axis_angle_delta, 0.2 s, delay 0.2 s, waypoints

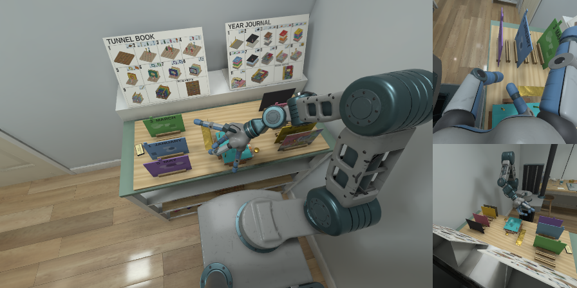R 350 101 150, 9 74 -67, 80 -45 -39, 16, tips 0 -17 158, 124 0 138, 0 17 157, -124 0 138. Base. Head -10 58. Camera 8 151 738, 52 -9 -85, -17 -99 0

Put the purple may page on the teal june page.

position: -0.1 5.1 3.0; rotation: -0.32 -0.51 0.80 25.0; gripper: 1.6; thumb: 0.0 -0.1 0.0; index: 0.0 0.0 0.1; middle: 0.0 0.1 0.0; ring: 0.0 0.0 0.0
base: 0.0 0.0 0.0
